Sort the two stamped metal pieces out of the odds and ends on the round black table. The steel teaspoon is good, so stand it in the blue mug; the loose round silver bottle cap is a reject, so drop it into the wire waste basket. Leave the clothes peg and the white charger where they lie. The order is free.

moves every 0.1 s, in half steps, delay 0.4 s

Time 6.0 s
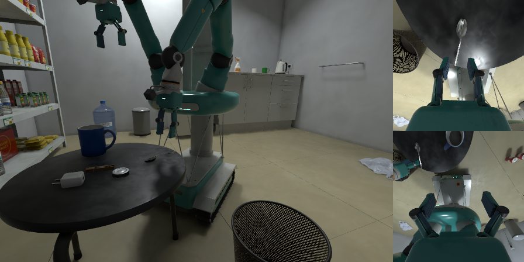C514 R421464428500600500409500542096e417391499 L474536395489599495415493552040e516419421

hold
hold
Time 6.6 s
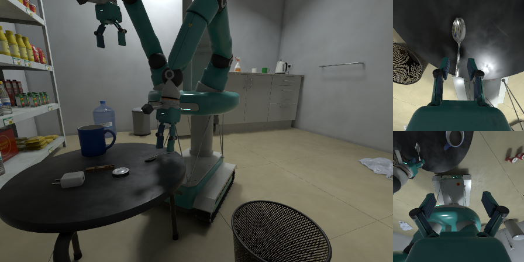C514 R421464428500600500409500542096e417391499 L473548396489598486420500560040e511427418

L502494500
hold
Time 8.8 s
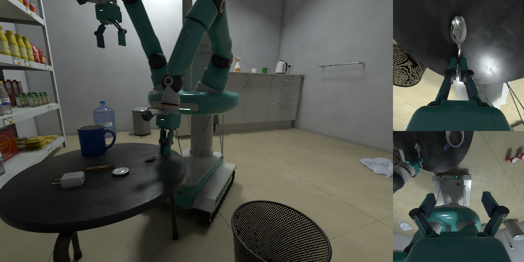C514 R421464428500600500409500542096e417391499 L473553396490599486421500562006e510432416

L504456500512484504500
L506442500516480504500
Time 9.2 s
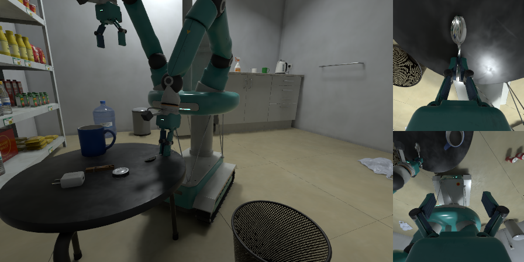C514 R421464428500600500409500542096e417391499 L473552396490599487421500561006e510432416

L518450502526474508500
L514452502524472508500
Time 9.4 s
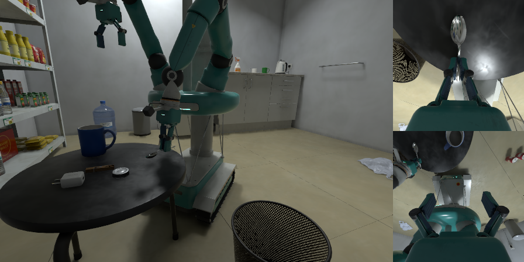C514 R421464428500600500409500542096e417391499 L473547395489599491417495555006e512428417

L510454502524472506500
L506456502524472506500
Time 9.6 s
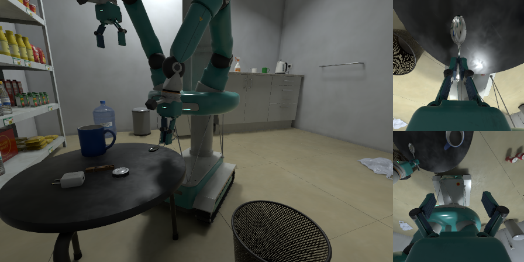C514 R421464428500600500409500542096e417391499 L474540396488599498412490546006e514424419

L502458502524472508500
L496460502524472508500
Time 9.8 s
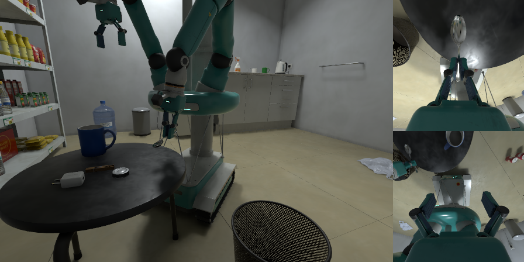C514 R421464428500600500409500542096e417391499 L476535396484599506408483536006e518421420

L492462502524474506500
L486464504524474506500
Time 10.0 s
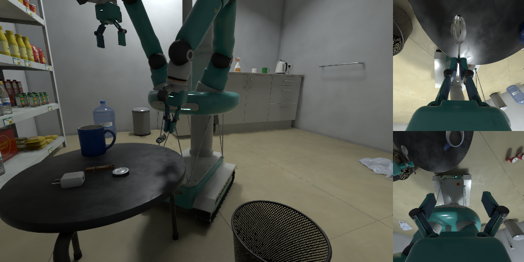C514 R421464428500600500409500542096e417391499 L477531396481597513405479524006e521419421

L482464504524472506500
L476466502524472506500
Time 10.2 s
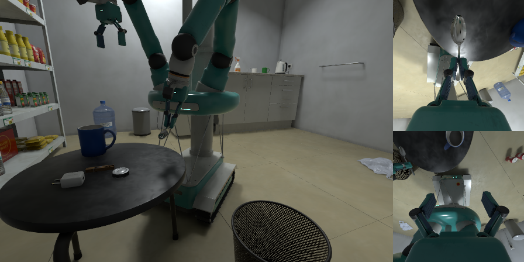C514 R421464428500600500409500542096e417391499 L477526396476595520404474511006e523418421

L472468504524474508500
L466472504524474508500
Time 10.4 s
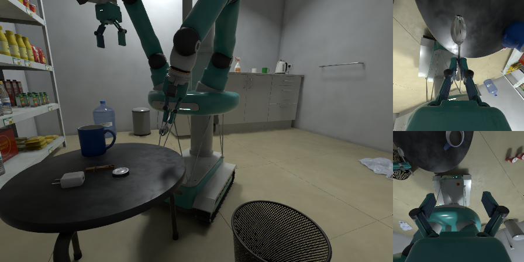C514 R421464428500600500409500542096e417391499 L476522396472593525404471500006e525418421

L460472504524472506500
L454474504524472506500
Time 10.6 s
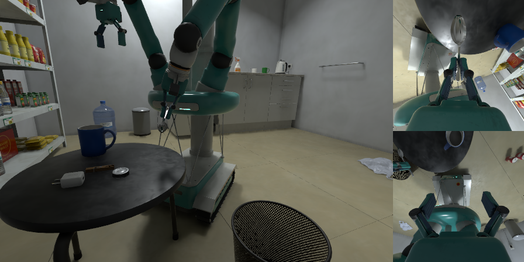C514 R421464428500600500409500542096e417391499 L474518397467589531406470486006e525418421

L448476504524472508500
L442478506524474508500
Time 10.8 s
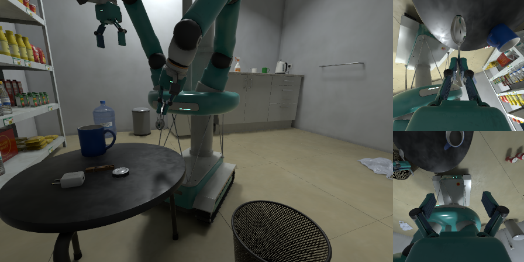C514 R421464428500600500409500542096e417391499 L470515397461585535408469474006e525418421

L436480506524474506500
L430482504524472506500
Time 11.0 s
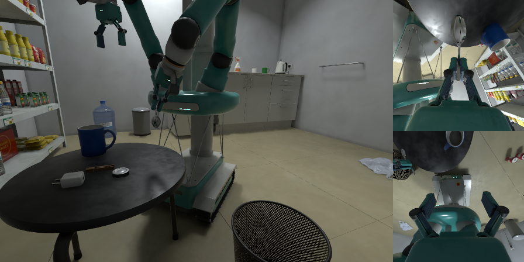C514 R421464428500600500409500542096e417391499 L466513397456581538412470462006e524419420

L426484506524472508500
L418486506522472508500
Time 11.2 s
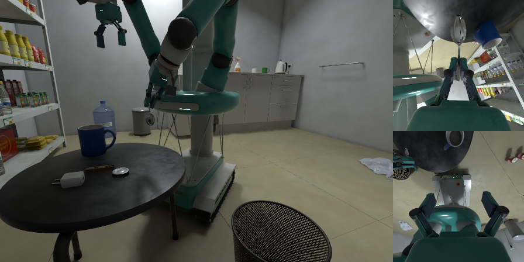C514 R421464428500600500409500542096e417391499 L460510398450576541418472450006e523420420

L412490506522472508500
L404492506524472506500
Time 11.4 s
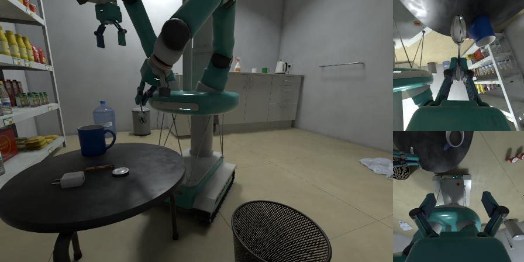C514 R421464428500600500409500542096e417391499 L452508398444571542424476440006e520422419

L400494506524472506500
L396496506522472508500
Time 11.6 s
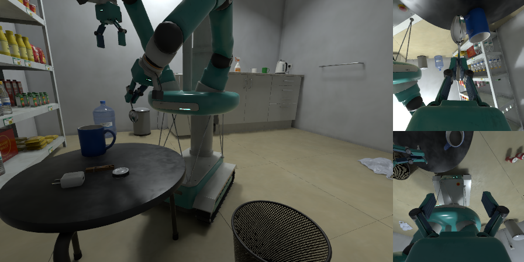C514 R421464428500600500409500542096e417391499 L444507399438566542431480430006e517424418

L398498506520474508500
L414500506516480506500
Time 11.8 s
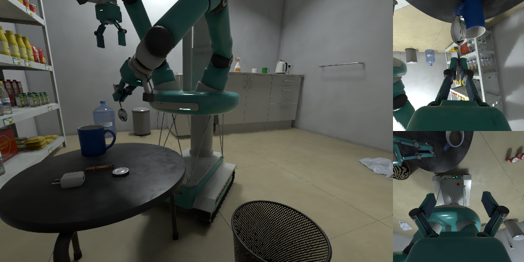C514 R421464428500600500409500542096e417391499 L433506399432561541440485422006e512426418

L438500504510486504500
L468498502506490502500
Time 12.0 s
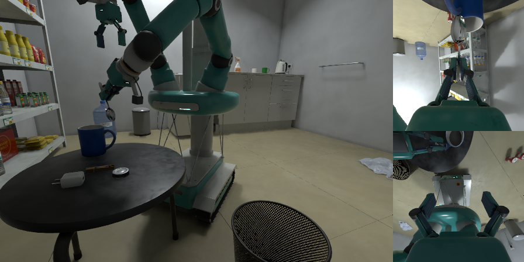C514 R421464428500600500409500542096e417391499 L422506400427556539448492415006e506429418

hold
L500496500
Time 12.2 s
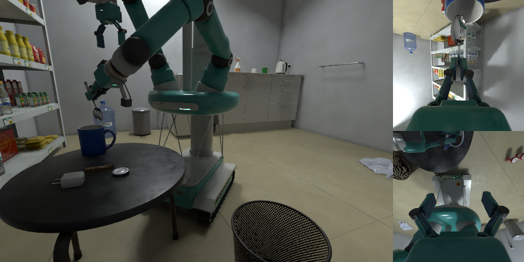C514 R421464428500600500409500542096e417391499 L411506401422551537456497410006e500433419

hold
L500500500
